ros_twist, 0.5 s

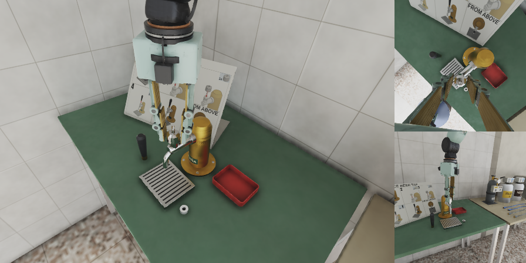R 780 280 195, 0 0 -100, 65 -76 0, 44. Camera 537 -63 558, 53 55 -65, 75 -66 4

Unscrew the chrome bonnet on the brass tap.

twist: {linear: {x: -0.001, y: 0.000, z: 0.000}, angular: {x: 0.00, y: 0.00, z: -0.16}}
gripper: {position: 0.029}
